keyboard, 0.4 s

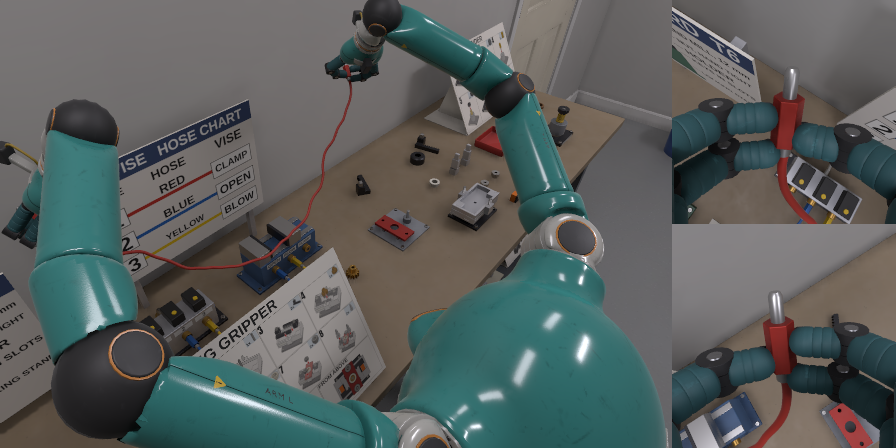R 25 453 1003, -24 76 60, 95 7 30, 6, tips 0 -13 129, 12 11 130, -12 9 130. L -442 452 498, -63 76 15, 21 -2 98, 6, tips 0 13 129, 12 -11 130, -12 -9 131. Base. Camera 884, 0 67 74, 100 1 0

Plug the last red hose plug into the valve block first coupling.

R> x6 L> x6 B 4 35 -0.4
